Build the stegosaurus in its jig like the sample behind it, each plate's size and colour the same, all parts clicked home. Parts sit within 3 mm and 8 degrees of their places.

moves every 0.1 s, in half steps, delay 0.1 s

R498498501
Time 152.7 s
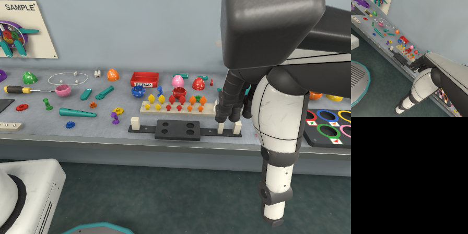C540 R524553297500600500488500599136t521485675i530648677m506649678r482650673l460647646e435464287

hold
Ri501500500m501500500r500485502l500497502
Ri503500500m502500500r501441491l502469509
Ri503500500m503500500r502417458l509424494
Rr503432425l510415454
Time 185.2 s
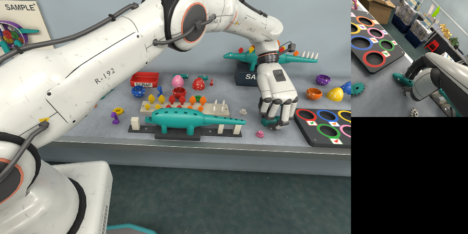C540 R584616386499600499525499403037t521538677i533596678m509596678r486557594l470555585e499523350

hold
Rt500505500i500494500m500495500
hold
Rt500505500i500494500m500494500
Rt500504500i500494500m500494500
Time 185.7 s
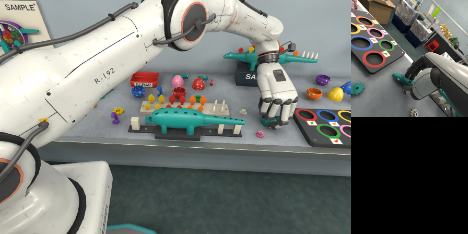C540 R584616386499600499525499403027t521542677i533590678m509591678r486557594l470555585e499523350

Rt500504500i500494500m500494500
Rt500504500i500494500m500494500
Rt500499500i500494500m500500499
Rt501518495i499491497m500492496r500500498l500500498
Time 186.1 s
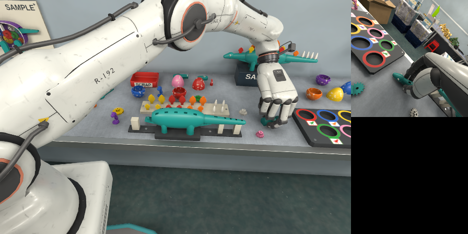C540 R584616386499600499525499403020t521543677i534584679m509586679r486557594l470555585e499523350

Rt504536486i497484493m499484492r500500496l501500496
Rt506549478i496479490m499477489r500500496l501501496
Rr500500496l501501496
Ri496477490m499477489r500500496l501501496
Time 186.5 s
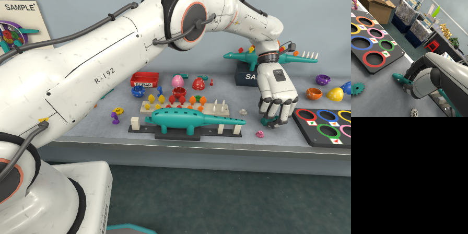C540 R584616386499600499525499403015t522547676i534583678m510585677r486557589l470556580e499523350

Rr500500496
Rr500501496l500501497
Rr499501496l500501497
R499488498
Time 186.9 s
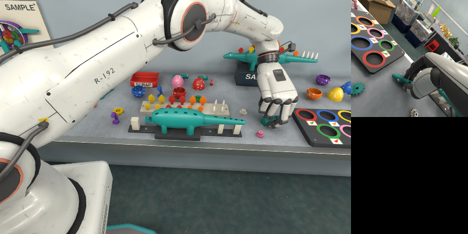C540 R584616386499600499525499403015t522547676i534582678m511585678r486558584l470558576e499523350

R499468498r500501496l500501497
R499438498
R496410498
R502396499500494500500t506546479r499502498l500501499
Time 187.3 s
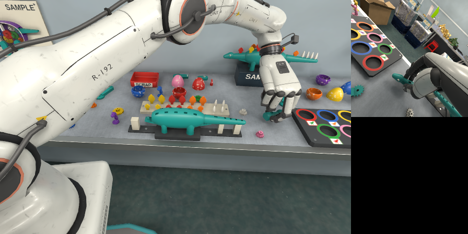C540 R584604386499600499525500403015t521547676i534582678m511585678r486559581l469559573e497517349

R512396499500484500500
R524418499500468500500
R534458501500454500500
R541486503499444498500
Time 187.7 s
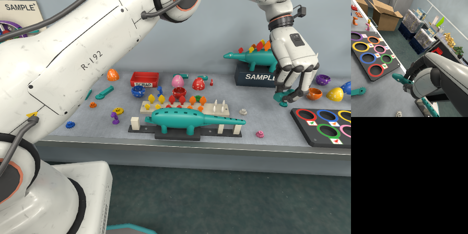C540 R589587387499600499546500411015t522547676i534582678m511585678r486560579l469560572e495507345

R542496502500442497500
R538496503502440499500
R532496502502442499500
R524498504503442498500t507546478m497476488r500501500
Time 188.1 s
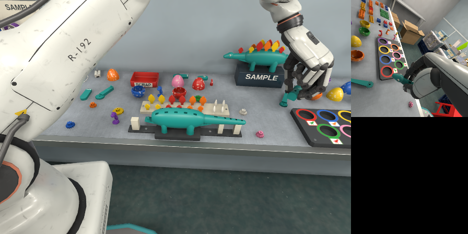C540 R598587387498600498580500439015t522547676i534582678m511585678r486560579l469560572e493498339

R514498504503442498500
R504498505503440498500
R494498505503440498500
R481498505503442498500
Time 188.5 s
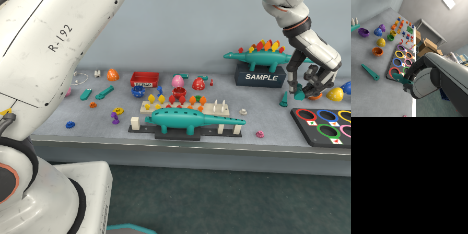C540 R600587389499600498598500479015t522548676i534583678m511585678r486561580l469560572e489488332

R471498505503442500500
R462498504503442500500
R457498501503444500500
R453498499503450500500
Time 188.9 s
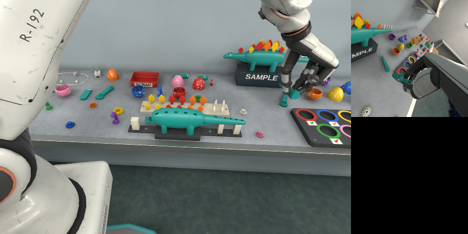C540 R592587390500600498597501522015t522548676i534583678m511585678r486561580l469560572e483480324

R452500497504456502500
R452500494502460503500
R453500491501460502500
R449498490501462502500t508546479
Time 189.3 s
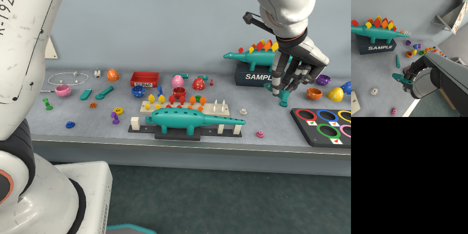C540 R583587389500600498585501552015t522548676i534583678m511585678r486561580l469560572e479474318

R446500486502464503500
R445500488502466503500
R439500484502464503500
R431500480500462503500
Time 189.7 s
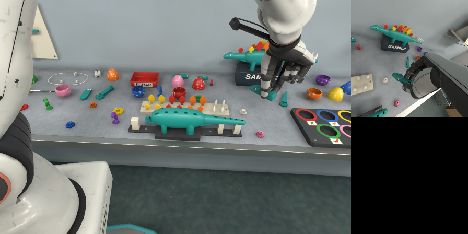C540 R571587386500600499568501573015t524547676i534583678m511585677r486561580l469560572e474470313

R426500477500460503500
R413500474501456504500
R403500470501452504500
R397500466501450504500
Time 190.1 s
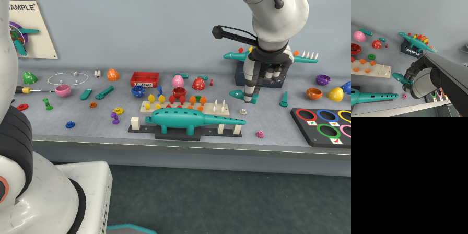C540 R553586380501600498541501591015t524547676i534583678m511584677r486561580l469560572e467466307

R396500465501448504500
R411500471501456504500
R430500479498466504500
R460502488498480504500
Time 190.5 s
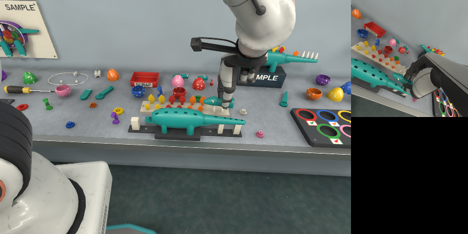C540 R535586374502600499509501600015t524547676i534583678m511584677r486561580l469560572e459463303

hold
R497502500
R497500500t505546479
R497498500500500503500 B500501500
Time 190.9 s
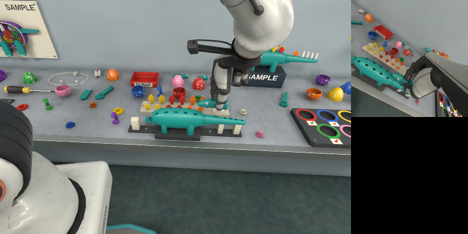C540 R533586374500600499506501600015t524547676i534583678m511584677r486561580l469560572e460463303

B501507500
B503518500
B506532500
B508543500
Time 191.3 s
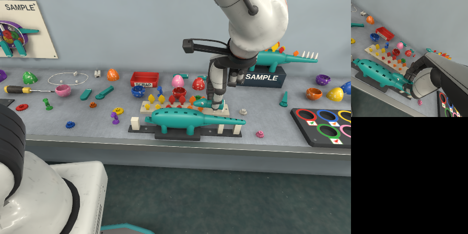C540 R526586374499600499506501600015t524547676i534583678m511584677r486561580l469560572e452463303

B510552500
B511558500
B512561500
B512561500
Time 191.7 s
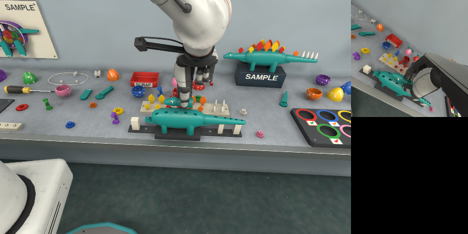C540 R500586376499600499506501600015t524547676i534583678m511584677r486561580l469560572e428463305

B511557501
B509550501
B507541500
B505531500
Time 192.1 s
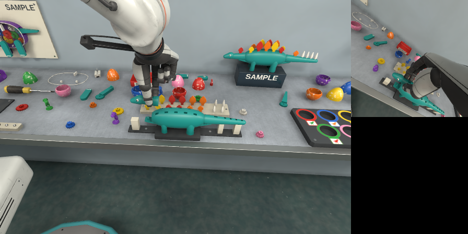C540 R477586377500600499506501600015t524547676i534583678m511584677r486561580l469560572e405463306

B504519500
hold
hold
hold
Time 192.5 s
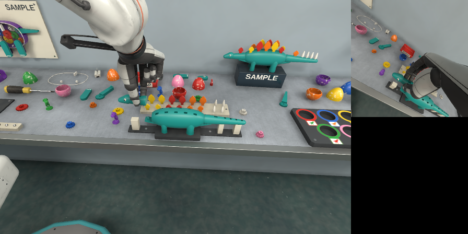C540 R473586378500600499506501600015t524547676i534583678m511584677r486561580l469560572e400463307

hold
hold
R499524498
R499548498t504546479m497477489
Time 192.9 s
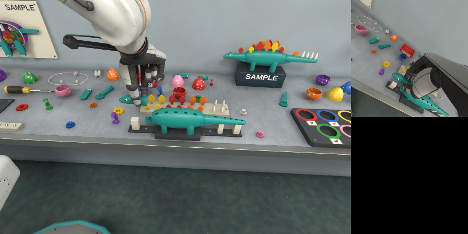C540 R473588378499600499506501600015t524547676i534583678m511584677r486561580l469560572e401463307

R496556498
R499546498
R499526498
R499506498
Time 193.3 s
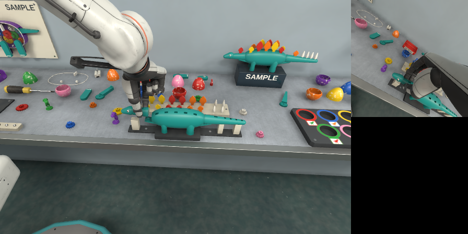C540 R473598377499600499506502600015t523547676i534583678m511585678r486561580l469560572e406465310

hold
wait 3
R498500501
hold
hold
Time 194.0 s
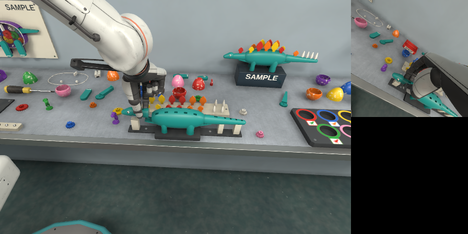C540 R473598377499600499506501600015t523547676i534583678m511585678r486561580l469560572e406465310

R500498500
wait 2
R506504501500498500500
R510508503500496500500
R510510503
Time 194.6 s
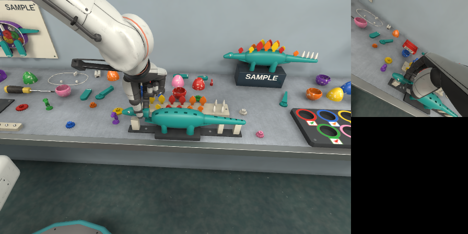C540 R474599378499600499505501600015t523547676i534583678m511585678r486561580l469560572e408466311

R506510501500498497500i495478491
R504510499
R503508500500498500500
R504508499
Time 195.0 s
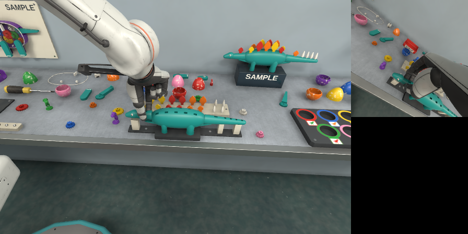C540 R475601378500600499504501600015t523547676i534583678m511585678r486561580l469560572e410467312

R508514497500498500500
R512520496500496500500
R515526496499496498500i496476490
R518534496499496498500
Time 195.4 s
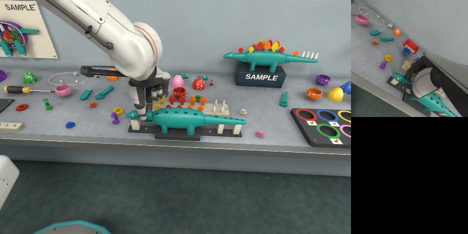C540 R476602378499600499501501600015t526547676i534584678m511584677r486561580l469560572e413468313

R522536496499496498500
R519534495
hold
hold
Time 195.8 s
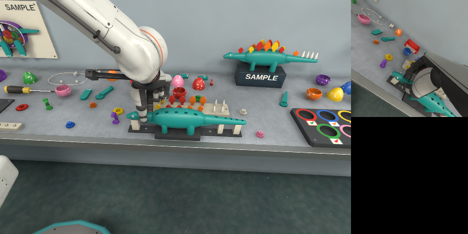C540 R476603378498600499499501600016t528547676i536584678m511584677r486561580l469560572e415469313

R505516496499506496500
R496502498499510496500t499536486i495482493m497484493
R496500501t500512497i498494498m499494498
R500500500t502499500i501501500m501500499
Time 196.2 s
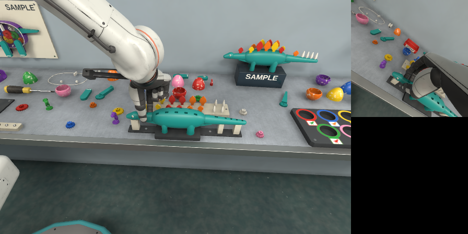C540 R476603378499600499503501600016t526547676i535584678m510584677r486561580l469560572e412468312

Rt503499500i501502500m501501499
Rt502499499i501502500m500501499
R499496498t501498500i500502500m500501500
R499492498t499495500i500507500m500505500r500499502l500499502
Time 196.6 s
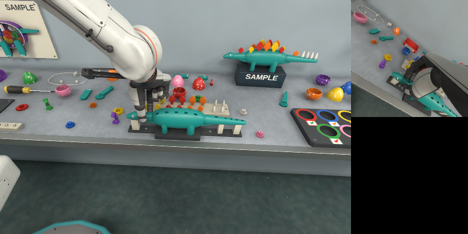C540 R476603378500600499503501600021t528544676i536586678m511586677r486561580l469560572e412468312

R499486498t496491500i499510500m499511501r500498506l500500504
R497476500t495494500i498508500m498509501r500498505l500499505
R497458500t495497500m498504501r500498509l501497508
R498442501t497500500m499500500
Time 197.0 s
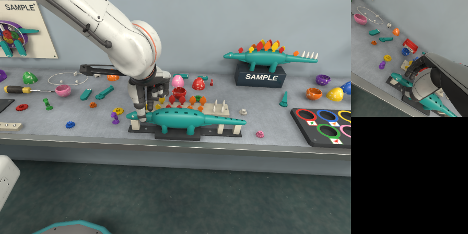C540 R476599378500600499503501600039t524536676i534596678m510596678r486559585l469558577e408466311

R500438500r500499506l501499503
R499444498t499501500r500500503l501500502
R497466500498500501500r500500502l501500502
R497490500
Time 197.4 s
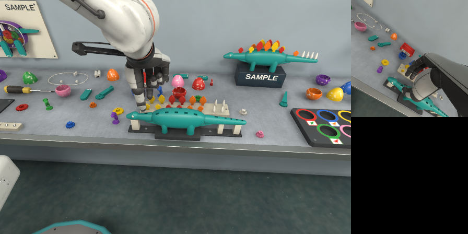C540 R476587378500600499504501600038t522536676i534596678m509596678r486557593l470556583e403464308

Rr500500501l500499501
hold
hold
Rt500494502i499507502m499495497
Rt499479503i496525503m498477480
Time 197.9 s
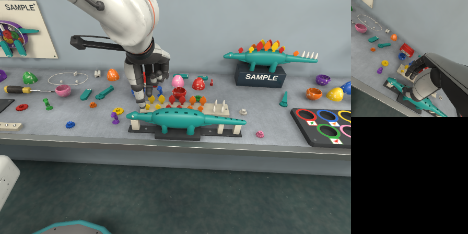C540 R476586378500600498503502600038t521537677i534597678m509596678r486557594l469555584e403464308

Rt500462501i493537501m499470457
Rt501460498i494541496m501475443
Rt501469496i492526495m502490453
Rm501497478
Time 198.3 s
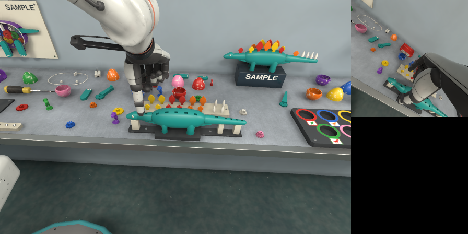C540 R476586378500600499504501600087t522494678i527642679m508562622r486557594l469555584e403464308

Ri496503499m500499492
Rm500500496
hold
R500498500
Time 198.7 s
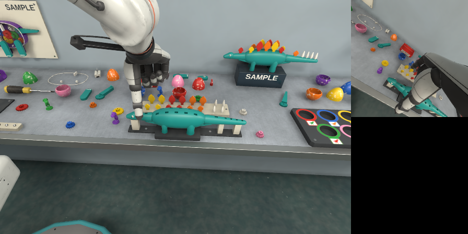C540 R476587378500600499503501600098t522484675i522647677m509561606r486557594l469555584e403464308

hold
Re495508497
R497498500e491514495
Re488516494
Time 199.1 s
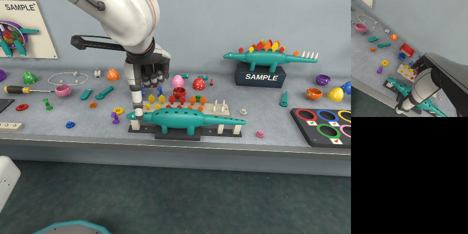C540 R476587378500600499504501600098t522484675i522646677m509561605r486557594l469555584e402465308

Re489516496
Re491518495
Re488522494
R499498498e487526493
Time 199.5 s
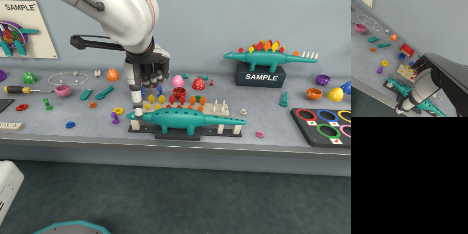C540 R476586378500600499503501600098t522484675i522646677m509561605r486557594l469555584e399469306

Re487528493
Re487530493
Re485532494
Re484534492
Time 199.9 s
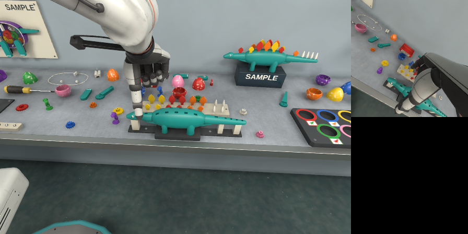C540 R476586378500600499504501600098t522484675i522646677m509561605r486557594l469555584e396476305

Re484538492
Re485538494
Re487538493
Re488538494
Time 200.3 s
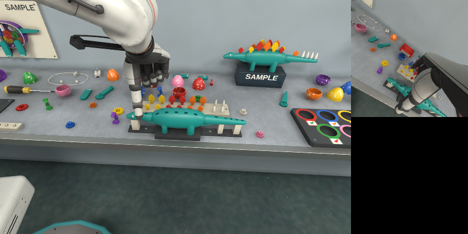C540 R476586378500600499503501600098t522484675i522646677m509561605r486557594l469555584e393484303

Re488538494
Re488538494
Re489538496
R497498500e491540495
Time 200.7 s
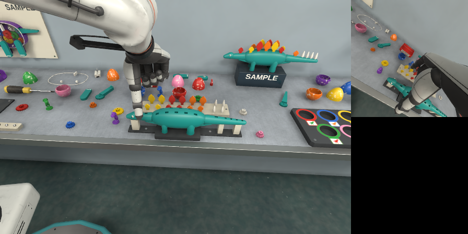C540 R476586378500600499504501600098t522484675i522646677m509561605r486557594l469555584e391493302

Re491540495
Re492540496
Re493540498
R500500500e495542497
